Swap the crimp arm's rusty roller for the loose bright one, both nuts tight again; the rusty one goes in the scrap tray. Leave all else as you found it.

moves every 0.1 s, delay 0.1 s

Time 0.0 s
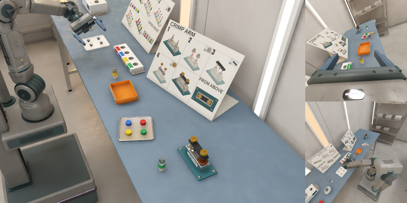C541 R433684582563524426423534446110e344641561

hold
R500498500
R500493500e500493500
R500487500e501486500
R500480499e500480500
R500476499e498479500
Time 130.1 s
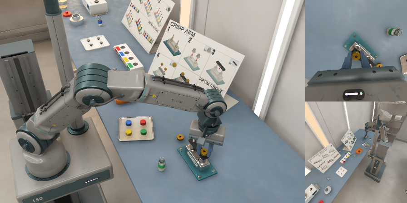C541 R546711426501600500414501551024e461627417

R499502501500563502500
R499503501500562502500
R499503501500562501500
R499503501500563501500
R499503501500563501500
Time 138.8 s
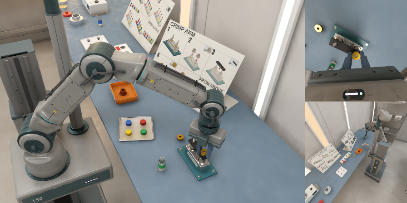C541 R546711426501600500579499439024e463625438

R499503501499557502500
R500503501500537502500
hold
R500503501500502500500
hold
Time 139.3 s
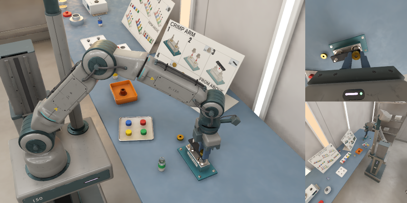C541 R546711427500600500524500403024e464626444

hold
R500503501500499500512
hold
hold
hold
R500501500500496500500
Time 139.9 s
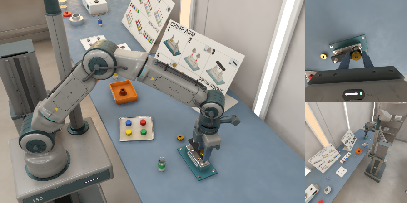C541 R546712427500600500524500403036e464626444

R500501500500475500500
R500501500501452500500
R499501499501440500500
R499501499501438500500
R498501500500438500500
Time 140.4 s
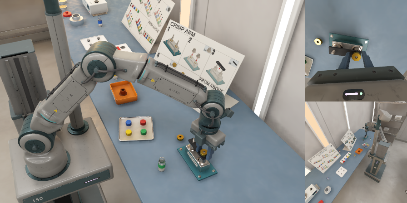C541 R546712427501600500572500431036e463625440

R498501501500438500500
R499501501501438500500
R500501500501438501500
R501500501501437500500
R500499500501438500500
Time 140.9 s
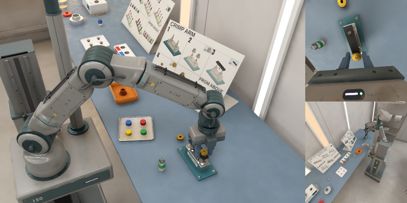C541 R545712427500600500594500535036e463625432

R499499499501438500500
R500500499500438500500
R500500500500438499500
R500500501501438499500
R500500500501438500500
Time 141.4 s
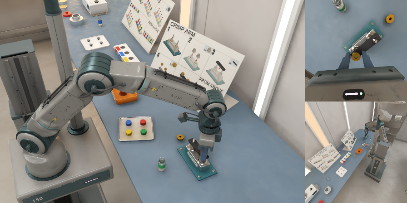C541 R545712427500600499497501600036e462626423

R500500499501438500500
R500500500501438500500
R499499500500438499500
R499499501500438499500
R500500500500438500500
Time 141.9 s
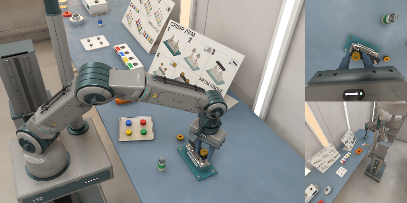C541 R545712427500600500414500551036e462628416

R501500499501438500500
R500500500501439500500
R499499500501439499500
R500499500501438499500
R500500500500438500500
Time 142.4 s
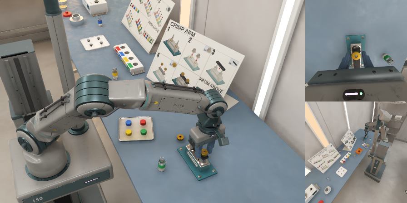C541 R545712427500600500417500445036e462631408

R500500500500438500500
R500500500500438499500
R500499499501442499500
R500499500501463500500
R500500500500486500464
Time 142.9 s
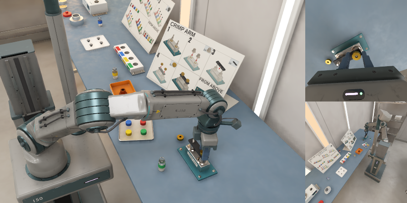C541 R545712426500600500512500401036e463637399

hold
hold
hold
hold
hold
R499500501500524500500
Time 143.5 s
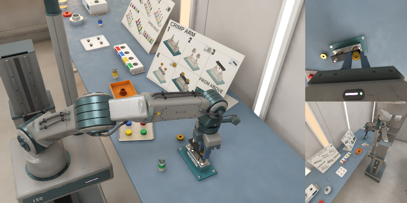C541 R546712426500600500524500403024e463637398

R499500501500549501500
R499501501500560501500
R499501501500561501500
R499501501500561501500
R499501501499561501500
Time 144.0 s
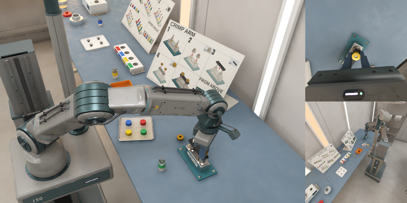C541 R546712426500600500441500419024e463633404

R499501501499561501500
R499501501500561501500
R499502501500561501500
R499502501500561501500
R499502501500561502500
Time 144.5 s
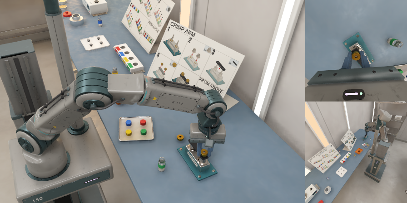C541 R546712426501600500403501526024e462628414

R499502501500561502500
R499502501500560502500
R499502501500560501500
R499502501500561501500
R499502501500561501500
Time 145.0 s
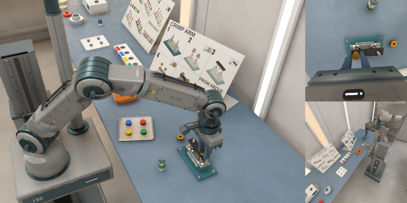C541 R546712426501600500468500595024e462626421

R499503501500561501500
R499503501500561502500
R499503501500561502500
R499503501500561501500
R499503501499561501500
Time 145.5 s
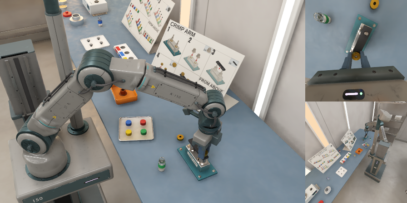C541 R546712427501600500569499572024e462625428

R499503501499561501500
R499503501499561501500
R499503501499561501500
R499503500499561501500
R499503500500561501500
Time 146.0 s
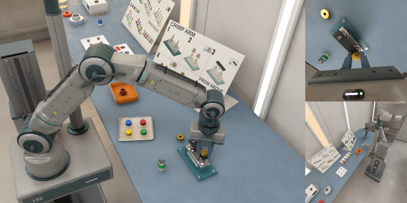C541 R546712427501600500596499472024e463625436

R499503500500561501500
R499504500500561502500
R498504500500561502500
R498504501499556501500
R499504501499537501500
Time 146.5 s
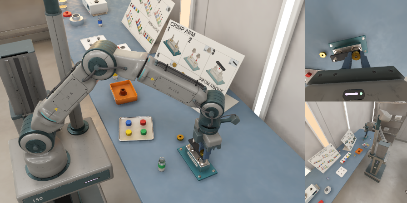C541 R546712427501600500512500401024e464626444

R499503501500516501500
hold
hold
R499503501500503500519
hold
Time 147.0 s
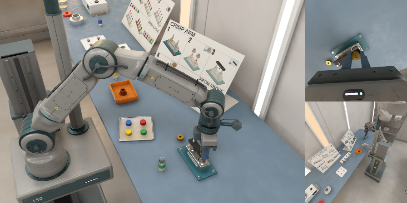C541 R546712427500600499500499400025e464627445

hold
hold
R500497500500487501500
R500488501501463501500
R498481505501446500500
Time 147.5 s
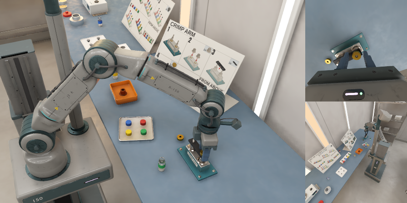C541 R546711427500600500511500401044e464626445

R493482513501441499500
R487487527501440499500
R481494539501439500500
R478498547500439500500
R477500549500440500500
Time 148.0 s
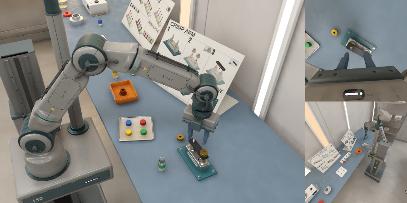C541 R539705440500600500593500463044e457621442

R479503545501440500500
R482507537501440500500
R486511528501440500500
R490515520501440501500
R494518512501440501500
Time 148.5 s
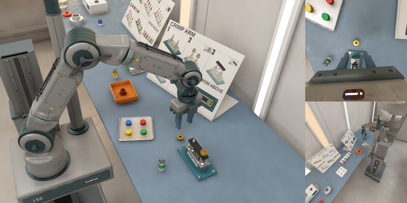C541 R530708460500600500576500566044e450617443

R497522506501440500500
R499524502501440500500
R499525500501440500500
R500519500501453500500
R500509500500476500500
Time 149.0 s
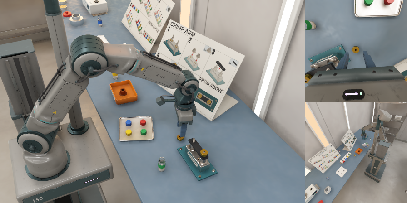C541 R529720462500600500478500598044e456620438

R499502500500493500500
hold
hold
R500510499
R500520499
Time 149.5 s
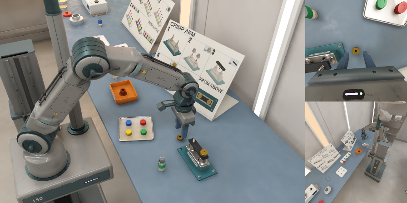C541 R529722462500600500467500594044e457621436

R500523500
R499518500
R499510500
hold
hold
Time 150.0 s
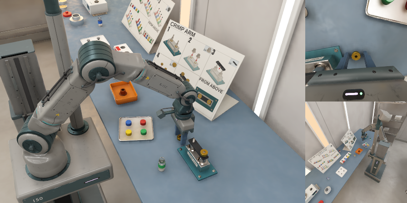C541 R529731462500600500467500594044e461623436

R500500500500500500460
R500500500500500500460
R499500500500500500468
hold
hold
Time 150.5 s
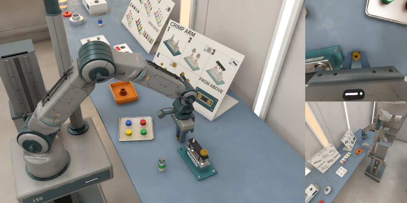C541 R529731462500600500467500594024e461623436

hold
R500494500
R501487499500497500500
R501478498500478499500e491493497
R501472497501458500500
R501468497501448500500
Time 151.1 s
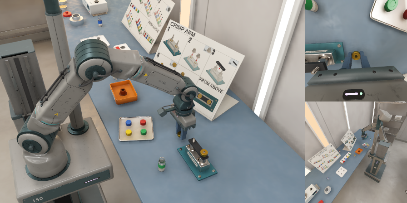C541 R529724461500600500448500585024e459622436

R503468496500446500500
R503471495500446500500
R503474494501446500500
R504478492501445500500
R505482490501445500500
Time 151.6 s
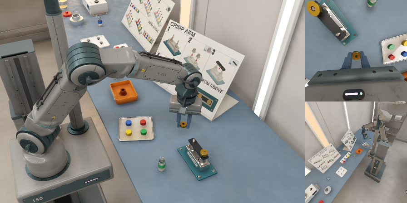C541 R531709459500600500400500505024e455620428

R506487488500446500500
R507491485500446499500
R507495484501446499500
R508498482501446500500
R509500481500445500500
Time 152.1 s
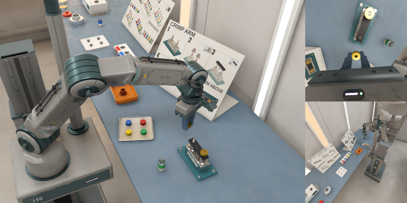C541 R534704451500600500449500414024e456623416

R509500482500446500500
R508500483501448500500
R507502484501453500500
R505508489500469499500
R502512495500484499500
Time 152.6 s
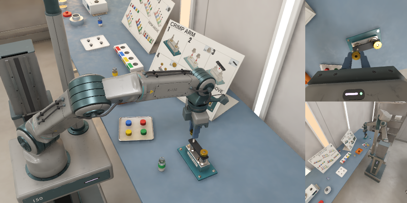C541 R538705442500600500527500404024e459629406

R500509499
hold
R500501500500500500500
hold
hold
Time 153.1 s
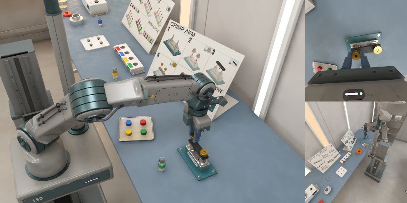C541 R538708442500600500535500406024e460631404

hold
R500501500
R500505500
R500507500
R499505500
hold
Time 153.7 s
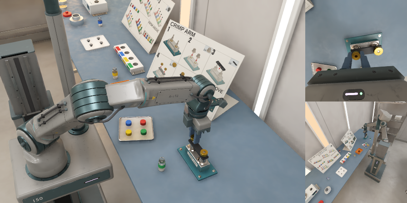C541 R539710442500600500535500406024e461632404

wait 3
R500500500
R500501500
R500503500
R500504500
hold
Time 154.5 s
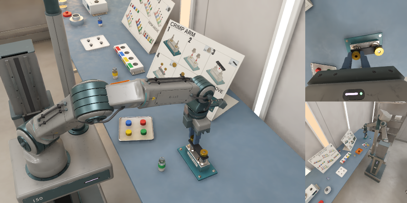C541 R538711442500600500535500406024e461632404

R500502500500513500500
R500502500500537501500
R500502500500555501500
R500502500500562501500
R500502500499563501500
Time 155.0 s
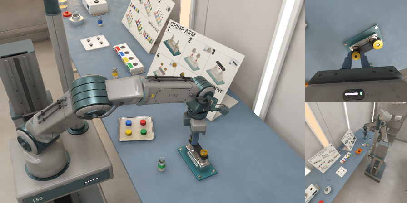C541 R539711442500600500491500400024e460629408

R500503500499563501500
R500503500499562501500
R499503500499562501500
R499503500499563501500
R499503500499563501500
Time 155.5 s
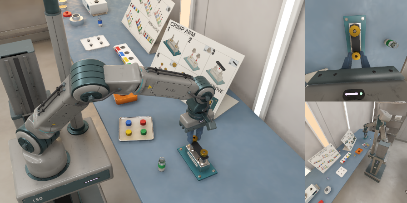C541 R539711442501600500406501465024e459625417

R499503500499562501500
R499503500499562501500
R499503500500563501500
R499503500500563501500
R499503500500562502500
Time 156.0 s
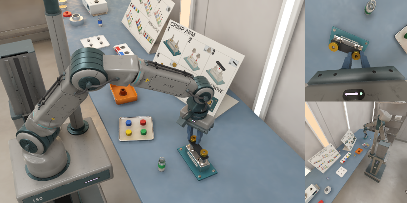C541 R539711442501600500428501569024e457622426

R499503500500562502500
R499503500500563501500
R499503500499563501500
R499503500499563501500
R499504500500563501500
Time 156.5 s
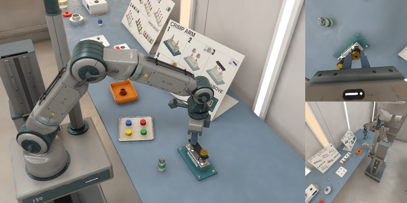C541 R539711442501600500531500595024e457621433

R499504500500562501500
R499504500499562501500
R499504500499563501500
R499504500499563501500
R499504500499562501500
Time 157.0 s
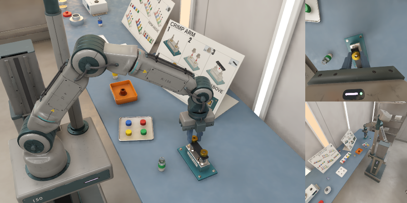C541 R539711442501600500599499513024e457620440

R500504500499562501500
R500504500499563501500
R500504500500563501500
R500504500500549501500
R500504500500525501500
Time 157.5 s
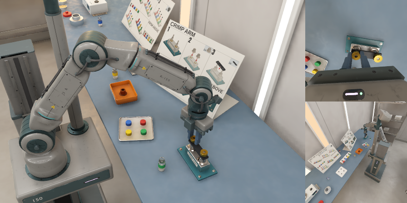C541 R539711442501600500546500411024e457621448

hold
R500504500500501501500
hold
hold
R500504500500500501512
hold
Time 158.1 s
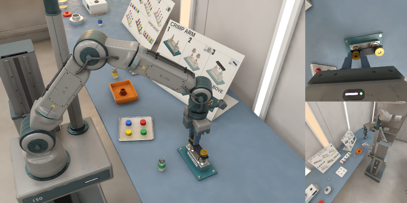C541 R539711442501600500535500406024e457621449

hold
hold
R499499500500487500500
R500499500500463500500
R500499499501445500500
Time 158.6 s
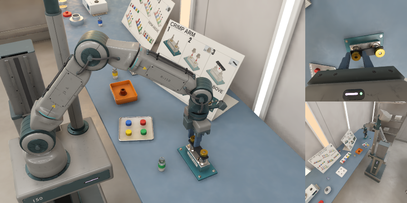C541 R539712442500600500541500409036e457621448

R500499499501439500500
R500500500501438500500
R500500501501438500500
R499500500501438500500
R499500500501438500500
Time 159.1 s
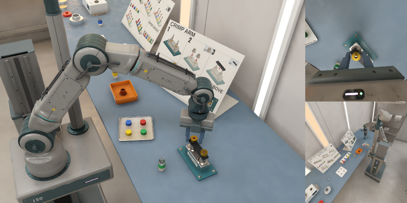C541 R539712442500600500600500491036e457621441

R500500500501438500500e500500490
R500500500501438500500
R500500500501438500500
R499500499501438500500
R500500500501438500500
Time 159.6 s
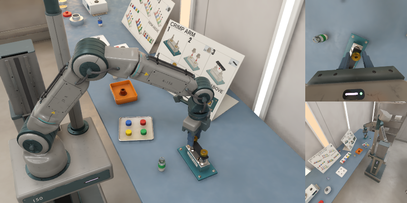C541 R539712442500600500551500586036e457621435

R500499500501438500500
R500499500501438500500
R499500500501438499500
R500500500501438499500
R500500500500438500500
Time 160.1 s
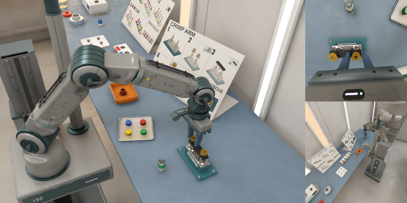C541 R539712442500600500444500583036e458622427

R500500500500438500500
R500499500501439500500
R499499500501439500500
R500500500501438499500
R500500500501438499500
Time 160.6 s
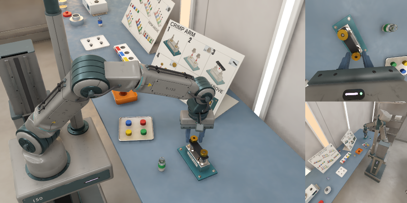C541 R539711442500600500401500487036e459624419

R500500500500438500500
R500499500500438500500
R500499500501438500500
R499499499501438499500
R500500500501438499500
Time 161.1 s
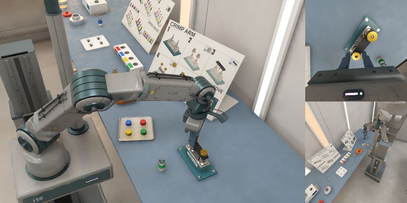C541 R539711442500600500470500405036e460629409

R500500501500452500500
R500500500500476500500
R499500500500493500464
hold
hold
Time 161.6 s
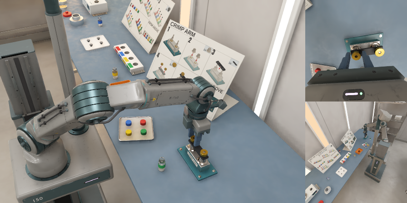C541 R538712442500600500535500406024e461632404

R500500500
hold
hold
R500500500500525500500
R500500500500550500500
R500501500500562500500
